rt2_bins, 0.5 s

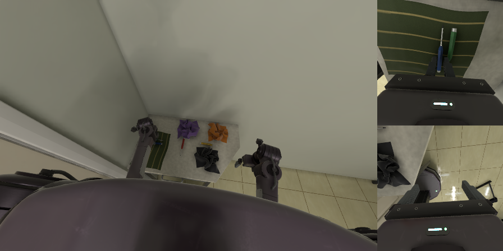R 345 -278 905, 0 0 -100, 0 -100 0, 110. L 448 292 836, 0 0 -100, 100 0 0, 18. Base. Head 9 57. Camera 123 11 1598, 53 8 -84, 15 -99 0

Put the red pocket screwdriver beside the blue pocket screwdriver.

0 128 128 128 128 128 128 0 132 101 142 127 127 77 200 128 128 128 128 128
